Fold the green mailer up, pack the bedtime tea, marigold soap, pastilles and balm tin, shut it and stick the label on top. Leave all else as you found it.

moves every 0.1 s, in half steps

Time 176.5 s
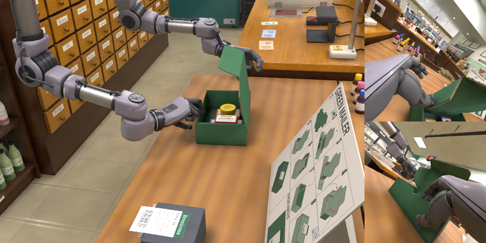C530 R499650520561569540558427537045t515517624i523577625m505577625r489540566l473537560e389595508 L547628564504526404400500496052t514485624i524418625m505418625r489460566l473462560e445593628

Ri498477494 L477502438498516501500t501501500i500502500m500502500
L490500435500522500500t501499501i500501500m500501500
L496500444500524500500t502491500i500505500m500505499r500500498l500500499
L499500461500520500500t502478497i499511499m500511498r500500497l500500497
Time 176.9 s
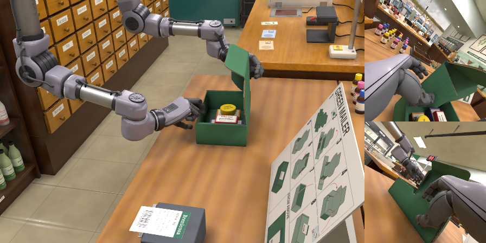C530 R499650520561569540558427537045t515517624i523576625m505577625r489540566l473537560e390595508 L545628552489526404401500512044t515480624i523421625m505421625r489460565l473462559e449594620

L500500476500512500500t502474494i499514498m500513497r500500497
L500502483500508500500t502471491i499516497m500515496r500500497
Ri498478495 L499502486500506500500t502485495i499510498m500509498r500500497l500500498
L501502487500504500500t502487496i499513498m500512498l500500498
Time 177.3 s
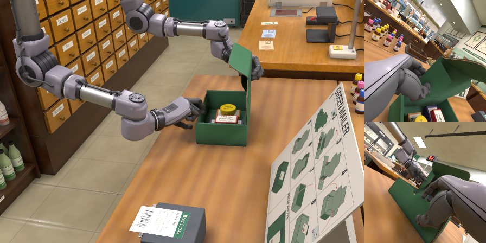C530 R500650520561569540558427537045t515517624i523576625m505577625r489540566l473537560e389595508 L545628549483526405402500517009t516458619i522434623m505434622r489460562l473462557e453593617

L501502487500504500500t502489497i499512498m500511498r500500497l500500498
L500500490t501490497l500500498
L500500493501502502500t501492498m500506499r500499497l500499498
L499502496t501494499i500504499m500504500l500499498
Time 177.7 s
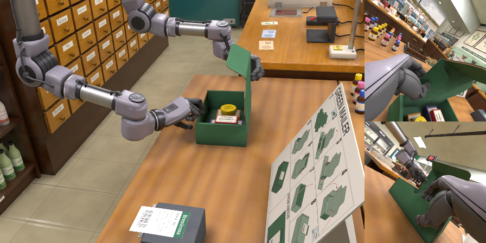C530 R500650520561569539558427537045t515517624i523576625m505577625r489540566l473537560e390595508 L546628547481526405402500520002t516457620i522440623m505440622r488459558l473462554e455593616

L501502494t501493498i500505499m500505499r500499498l500499498
Lt502487495i499508498m500508498r500499498
L499502496t502484493i499510497m500510497r500499499l500499499
Ri498479495 L499502496t503478488i499513494m500513494l500499499
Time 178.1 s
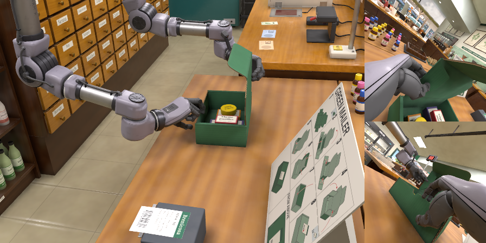C530 R500650520561569539558427537045t515517624i523576625m505577625r489540566l473537560e390595508 L547628547481526405402500520001t516456621i522441624m505441623r488458556l472461552e456592616

L501502494t503477488i499514495r500499500
Lt503474486i499516494m500515493l500499499
L499502496m500515493
Ri498479496 Lt504473485i499518493m500516493
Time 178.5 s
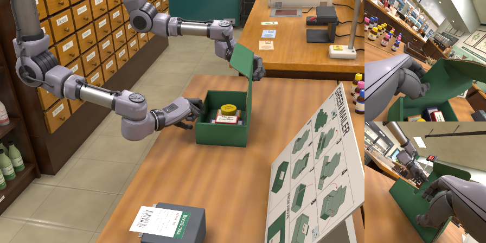C530 R500650520561569539558427537045t515517624i523576625m505577625r489540566l473537560e390595508 L548628547481526405402500520000t515456621i522441624m505441623r488457556l472460551e457592615

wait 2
Lt503479489i499513494m500512494
L493502497t501492497i500504498m500504498
L490502500t500499500i500499500m500500499
L490502503t500501500m500499500
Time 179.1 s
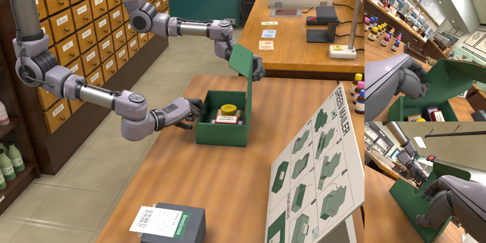C530 R499650519561569539558427537045t515517624i523577626m505577625r489540566l473537560e389595508 L547628547481526405402500520002t515457621i522440624m505440624r488457556l472460551e456592616

L492502506m500501500
L497502520500498500500m500501500
L502502538500494500500t500501499i500499499m500500499
Ri498478495 L511502556t500506500i500495500m500496499r500501501l500501501
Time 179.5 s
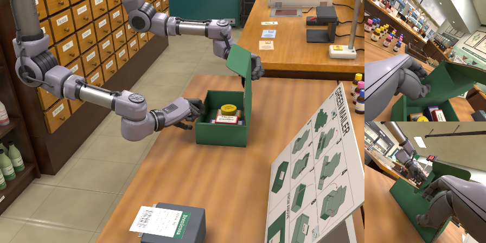C530 R499650519561569539558427537045t515517624i523577626m505577625r489540566l473537560e389595508 L547628551483526405402500518007t515460622i522438625m505438625r488457556l472460551e455592619

L517502564t500511501i501492500m500494499r500501505l500501504
L519500558500502500500t500512503i501493501m500494501r500503507l501503506
L516502546500506500500i500498500m500498501r500502507l501502506
L508502524i500501500m500500501r500501505l500501504
